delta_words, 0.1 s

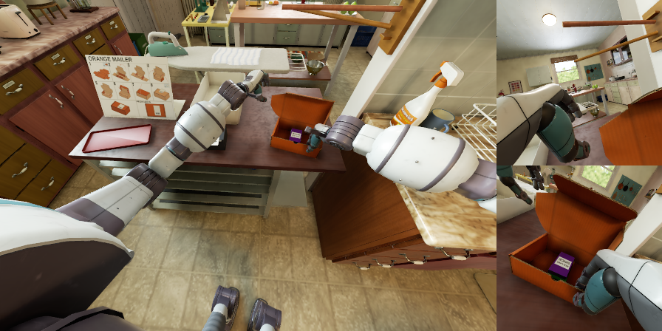R 277 565 496, -15 99 7, 34 -1 94, 0, tips 20 48 152, 27 65 154, 5 66 153. L 83 450 757, 50 75 44, -14 57 -81, 54, tips 21 -21 153, 30 -95 155, 6 -96 154. Base. Head 18 55. Camera 625, 0 82 57, 100 0 0

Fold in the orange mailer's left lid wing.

R left 1 up 1 near 1 tipaway 0t504525489i502481492m501493496 L open 1t500500500i500500500m500500500 B500500500
